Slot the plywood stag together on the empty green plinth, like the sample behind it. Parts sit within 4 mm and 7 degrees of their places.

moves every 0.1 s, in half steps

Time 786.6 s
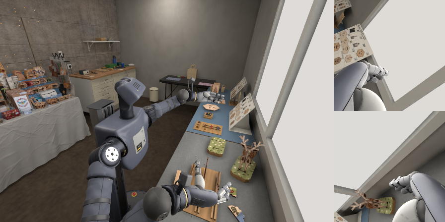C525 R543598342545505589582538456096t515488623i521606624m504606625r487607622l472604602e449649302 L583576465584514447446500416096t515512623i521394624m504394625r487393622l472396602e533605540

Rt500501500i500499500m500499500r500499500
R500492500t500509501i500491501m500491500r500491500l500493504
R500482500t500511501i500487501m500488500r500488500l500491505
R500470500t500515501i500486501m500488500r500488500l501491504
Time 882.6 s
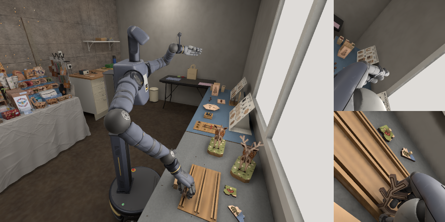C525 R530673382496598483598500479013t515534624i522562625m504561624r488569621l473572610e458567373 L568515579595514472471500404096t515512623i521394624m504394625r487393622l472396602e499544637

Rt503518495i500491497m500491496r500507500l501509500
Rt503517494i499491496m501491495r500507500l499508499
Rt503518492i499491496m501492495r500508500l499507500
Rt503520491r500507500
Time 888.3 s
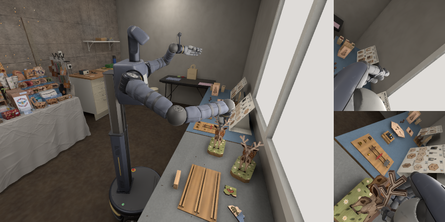C525 R593623463511599499524498597000t517542622i522559623m505556621r488581621l473583609e515575405 L568515579595514472471500404096t515512623i521394624m504394625r487393622l472396602e499544637

R498510501
R500510500
R500512500
R500512500
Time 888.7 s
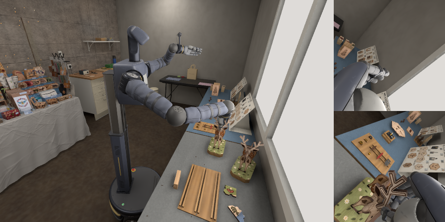C525 R593625463511599499524498597000t517542622i522559623m505556621r488581621l473583609e515576405 L568515579595514472471500404096t515512623i521394624m504394625r487393622l472396602e499544637

R500510500
hold
hold
hold
R499504496t498495502i499505502m499507505r500496500l500496500
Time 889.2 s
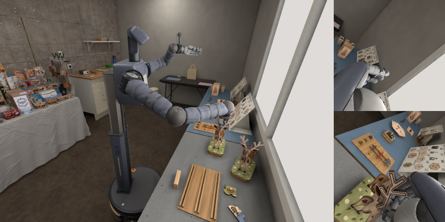C525 R593625463512599499524498597000t517543622i522559623m505556621r488581621l473583609e515577405 L568515579595514472471500404096t515512623i521394624m504394625r487393622l472396602e499544637

R500500494t498497501i499502501m499506504r500488500l500488500
R500492496499502498500t499503499i499499500m499503502r500480500l500480500
R502484499499506496500t500505498m500501500r500483500l500483500e498484490
R504480500496512495500r500489500l500489500
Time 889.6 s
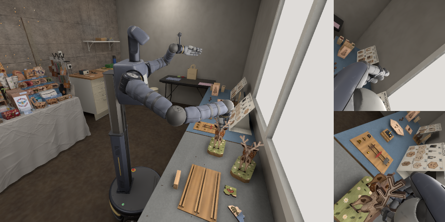C525 R594623463513599498527499596003t516543622i521561624m504560624r488562622l472563609e514575404 L568515579595514472471500404096t515512623i521394624m504394625r487393622l472396602e499544637

R505478502496514495500t500502499r500498499
R503484503496514495500r500500499l500501500
R503488503498512494500t500498500
R503494503t499488503i500502501m500500501r500501501
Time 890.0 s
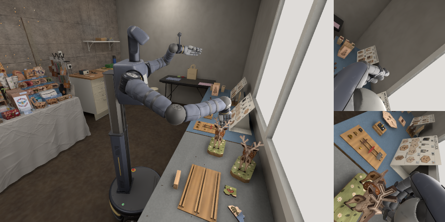C525 R595620463516599494536500593001t516543621i521559624m504560624r488560621l472563609e513573402 L568515579595514472471500404096t515512623i521394624m504394625r487393622l472396602e499544637

Rt499493503i500503501m500502501r500501501l500501500
Rt500499501i500501500m500500501
Rt500506499i500499500m500499500
Rt506503501i501496500m500506500r500505500l501506500
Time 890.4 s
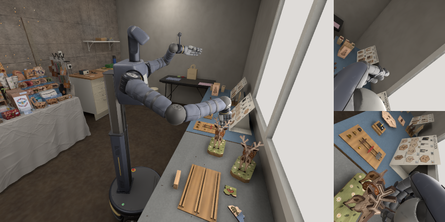C525 R595620463516598494536500593005t516541623i521560624m504561625r488562622l472563609e513573402 L568515579595514472471500404096t515512623i521394624m504394625r487393622l472396602e499544637

Ri501496500m500505499r501505500l500509501
Ri500496500r501505500l500509500
Rt502500500i500496500m500506500r500506500l501509500
Ri499496500m500507501r500506500l501509499
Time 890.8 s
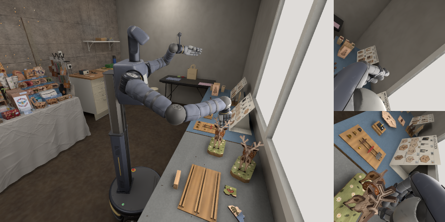C525 R595620463516599494536500593007t521540624i521555625m504568624r488569622l473575610e513573402 L568515579595514472471500404096t515512623i521394624m504394625r487393622l472396602e499544637

Ri500496500m500507501r500506500l500509499
Rm500507501r500507500l499506499
Rm500507500r499507500
Rm500507500r499507500
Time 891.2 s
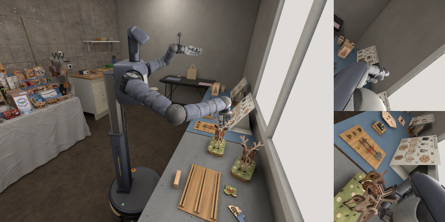C525 R595620463516599494536500593011t521539624i521553625m504577625r488577622l472582609e513573402 L568515579595514472471500404096t515512623i521394624m504394625r487393622l472396602e499544637

hold
Rm500502500
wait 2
R502502499
R503506501
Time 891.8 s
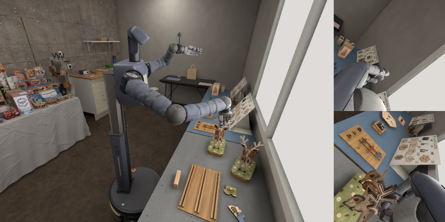C525 R595621463516599494536500593012t521539624i521553625m504580625r487580622l472582609e513573402 L568515579595514472471500404096t515512623i521394624m504394625r487393622l472396602e499544637

R503508501
R500508500
R500510500
R498512501
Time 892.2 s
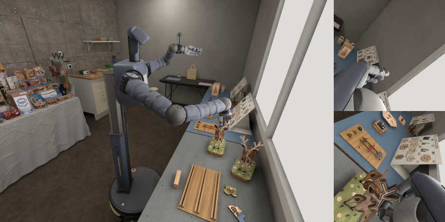C525 R595622463516598494536499593012t521539624i521553625m504580625r487580622l472582609e513574403 L568515579595514472471500404096t515512623i521394624m504394625r487393622l472396602e499544637

R498514501t500502500
R496516500t500505498i499499499
R496516500t501507497i499500499
R496516500
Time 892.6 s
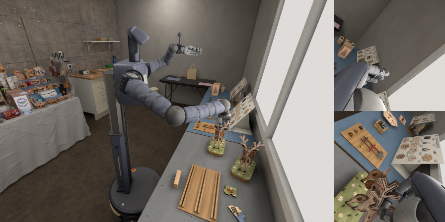C525 R595625463517598494536499593011t521542623i520554624m504580625r487580622l472582609e513575403 L568515579595514472471500404096t515512623i521394624m504394625r487393622l472396602e499544637

Rt501507497i500498499
Rt502508497i500495499
Rt501504499i501494499
Rt500500501i501495499
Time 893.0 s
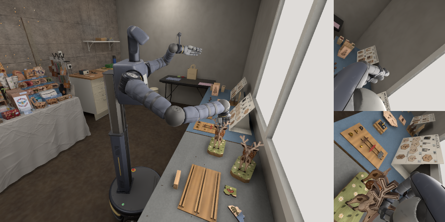C525 R594625464517598494536499593010t522542623i521553625m504580625r487580622l472582609e513575403 L568515579595514472471500404096t515512623i521394624m504394625r487393622l472396602e499544637

Rt494486502i500511501m500487500r500489500l500488500
R499496498t494479501i501524501m500495500r500495500l500495500
R499482498498500501500t493476500i500523501
R500466500t497483500i500519500
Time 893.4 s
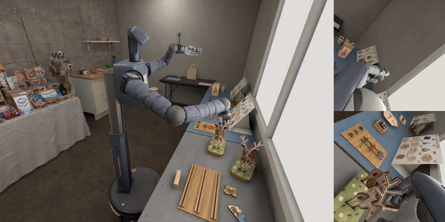C525 R594622463516598494536500593038t515521624i522571625m504577626r487575622l472577609e513574402 L568515579595514472471500404096t515512623i521394624m504394625r487393622l472396602e499544637

R501458502t499494500i499514500
R501456502i499505500
R498456501i500498500
R499458498t500501500i500495500
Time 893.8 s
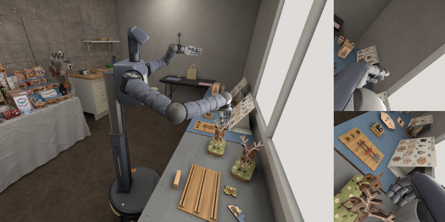C525 R594613464516598494536500593044t515518625i521578625m504576625r487575622l472577609e513571402 L568515579595514472471500404096t515512623i521394624m504394625r487393622l472396602e499544637

R499458498
R491458499499496496500e496476489
R481456501497492488500
R466458500497488482500
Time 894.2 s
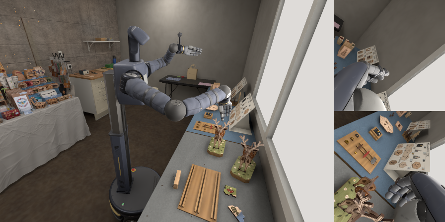C525 R592604464522597493532499595042t515518624i521575625m504576625r487575622l472577609e512566399 L568515579595514472471500404096t515512623i521394624m504394625r487393622l472396602e499544637

R450462498496484478500
R438470496495482476500
R431478495494482474500
R429486495494480474500
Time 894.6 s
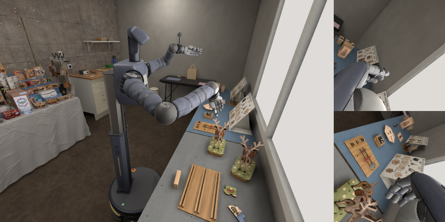C525 R579598463541591493519498598042t515518624i521575625m504576625r487575622l472577609e502565390 L568515579595514472471500404096t515512623i521394624m504394625r487393622l472396602e499544637

R432492497494480474500
R439494498496484478500
R446498500496488484500
R459498499497490488500
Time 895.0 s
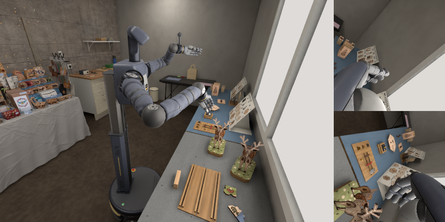C525 R567596463555583496508500600042t515518624i521575625m504576625r487575622l472577609e491565382 L568515579595514472471500404096t515512623i521394624m504394625r487393622l472396602e499544637

R471500498499492492500
R484500498
hold
hold
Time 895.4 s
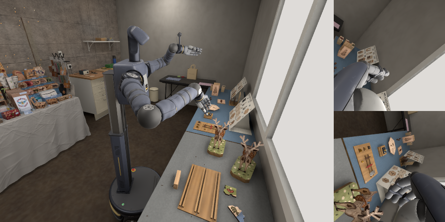C525 R564596462557582497506500600042t515518624i521575625m504575625r487575622l472577609e487564380 L568515579595514472471500404096t515512623i521394624m504394625r487393622l472396602e499544637

hold
hold
hold
hold
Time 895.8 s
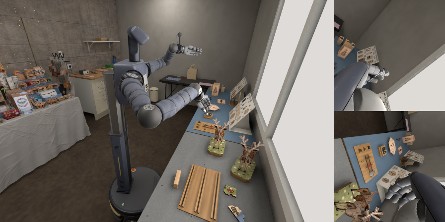C525 R564596462557582497506500600042t515518624i521575625m504575625r487575622l472577609e487564380 L568515579595514472471500404096t515512623i521394624m504394625r487393622l472396602e499544637

hold
hold
hold
hold
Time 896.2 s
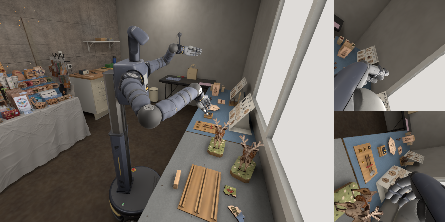C525 R564596462557582497506500600042t515518624i521575625m504575625r487575622l472577609e487564380 L568515579595514472471500404096t515512623i521394624m504394625r487393622l472396602e499544637

done
